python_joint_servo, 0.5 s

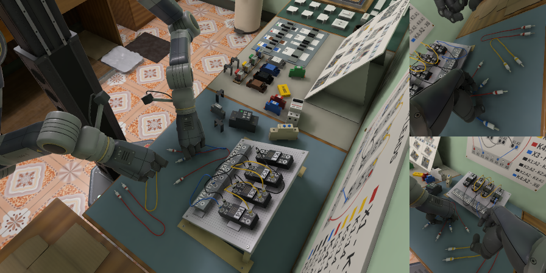R joints 81 29 -93 122 41 -75 21, 399 -110 130, -9 35 -93, 97 26 1, 9, tips 17 30 106, 18 65 108, 6 43 74, -10 40 66, -21 39 60. L joints 58 31 -104 104 25 -58 9, 399 25 10, 0 0 -100, -72 69 0, 6, tips 18 -32 106, 18 -63 108, 6 -43 74, -10 -40 66, -21 -39 60. Torso joints 613. Base. Camera 746 -315 734, -37 46 -80, 82 58 -5
right.servo_j([1.410, 0.507, -1.620, 2.129, 0.714, -1.305, 0.372])
right.gripper.move(0.009)
right.move_thumb(0.017, 0.030, 0.106)
right.move_index(0.018, 0.065, 0.108)
right.move_middle(0.006, 0.043, 0.074)
right.move_ring(-0.010, 0.040, 0.066)
right.move_little(-0.021, 0.039, 0.060)
left.servo_j([1.004, 0.544, -1.823, 1.808, 0.430, -1.006, 0.161])
left.gripper.move(0.006)
left.move_thumb(0.018, -0.032, 0.106)
left.move_index(0.018, -0.063, 0.108)
left.move_middle(0.006, -0.043, 0.074)
left.move_ring(-0.010, -0.040, 0.066)
left.move_little(-0.021, -0.039, 0.060)
torso.move(0.613)
base.move(0.000, 0.000, 0.000)

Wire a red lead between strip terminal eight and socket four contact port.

right.servo_j([1.409, 0.507, -1.620, 2.127, 0.714, -1.304, 0.371])
right.move_index(0.017, 0.065, 0.108)
right.move_middle(0.007, 0.044, 0.074)
right.move_little(-0.021, 0.039, 0.059)
left.servo_j([1.024, 0.532, -1.859, 1.768, 0.415, -0.957, 0.155])
left.gripper.move(0.007)
left.move_thumb(0.018, -0.031, 0.106)
left.move_index(0.018, -0.062, 0.107)
